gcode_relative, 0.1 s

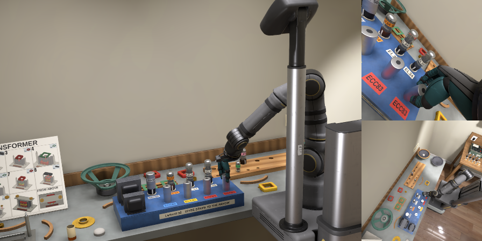R 303 234 107, -1 -2 -100, 100 1 -1, 27, tips 13 17 104, 18 56 105, 4 57 105. Base. Camera -1118 843 793, 92 -29 -28, -31 -95 -5

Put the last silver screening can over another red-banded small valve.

G91 G1 X0.2 Y0.3 Z4.8 A0.2 B-0.1 C0.0 S32.7
M100 (thumb) 0.0 -1.9 0.0
M100 (index) 0.0 3.0 0.0
M100 (middle) 0.0 3.2 -0.1
